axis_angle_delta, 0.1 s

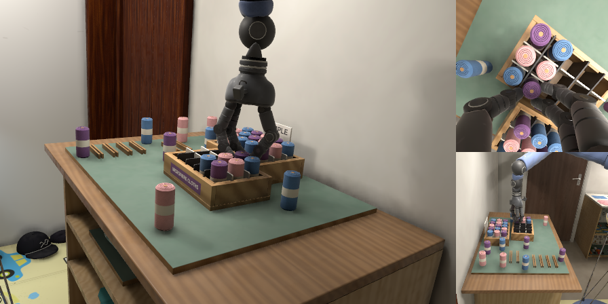R 763 -132 99, -3 -3 -100, -74 68 0, 21, tips 0 -27 176, 15 25 178, -15 8 176. Base. Camera 479 -918 339, 29 92 -28, 96 -28 8

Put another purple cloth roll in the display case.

position: -0.1 0.0 -0.1; rotation: 0.87 0.49 -0.08 0.2; gripper: 4.8; thumb: 0.0 -1.3 0.0; index: 0.0 1.3 0.0; middle: 0.0 2.4 0.1
base: 0.0 0.0 0.0
